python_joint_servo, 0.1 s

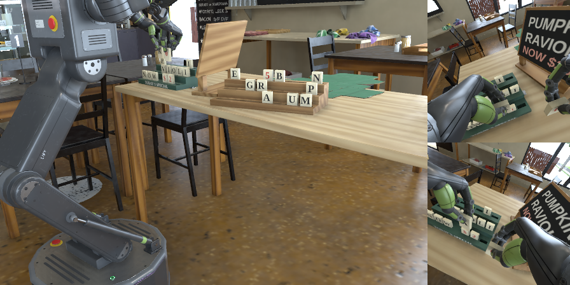R joints 112 21 -114 116 -124 61 -56, 468 24 969, 5 34 -94, 99 -13 1, 7, tips 15 35 124, 24 58 125, 7 56 125, -10 43 56, -22 42 51. L joints 73 50 -68 108 65 -64 57, 525 130 969, -6 -34 -94, -99 13 1, 7, tips 16 -35 125, 25 -56 126, 6 -58 125, -10 -43 56, -22 -42 51. Torso joints 393. Base. Camera -735 -1246 1127, 72 62 -32, 64 -77 -4
right.servo_j([1.958, 0.361, -1.998, 2.030, -2.162, 1.064, -0.977])
right.gripper.move(0.007)
right.move_thumb(0.015, 0.035, 0.124)
right.move_index(0.024, 0.058, 0.125)
right.move_middle(0.007, 0.056, 0.125)
right.move_ring(-0.010, 0.043, 0.056)
right.move_little(-0.022, 0.042, 0.051)
left.servo_j([1.277, 0.867, -1.195, 1.886, 1.143, -1.113, 0.999])
left.gripper.move(0.007)
left.move_thumb(0.016, -0.035, 0.125)
left.move_index(0.025, -0.056, 0.126)
left.move_middle(0.006, -0.058, 0.125)
left.move_ring(-0.010, -0.043, 0.056)
left.move_little(-0.022, -0.042, 0.051)
torso.move(0.393)
base.move(0.000, 0.000, 0.000)

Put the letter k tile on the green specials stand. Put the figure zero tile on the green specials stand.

right.servo_j([1.918, 0.294, -2.021, 1.866, -2.154, 0.982, -1.053])
right.gripper.move(0.000)
right.move_thumb(0.015, 0.053, 0.118)
right.move_index(0.022, 0.051, 0.122)
right.move_middle(0.005, 0.045, 0.120)
right.move_ring(-0.010, 0.044, 0.056)
right.move_little(-0.021, 0.041, 0.052)
left.servo_j([1.310, 0.768, -1.212, 1.667, 1.174, -1.074, 0.888])
left.gripper.move(0.000)
left.move_thumb(0.018, -0.055, 0.117)
left.move_index(0.022, -0.045, 0.122)
left.move_middle(0.006, -0.050, 0.121)
left.move_little(-0.021, -0.042, 0.051)
torso.move(0.394)
